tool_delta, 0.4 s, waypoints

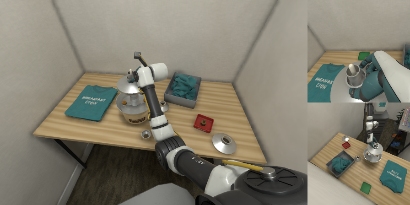R -116 427 602, -73 66 15, 20 0 98, 33, tips 15 14 124, 15 78 125, 6 45 63, -10 43 56, -22 42 51. Base. Head -23 46. Camera 751, 0 72 70, 100 0 0

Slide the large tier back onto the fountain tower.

R450500544500500500485t502523496i502478496m500500500r500500500l500500500 B500500500 E500500
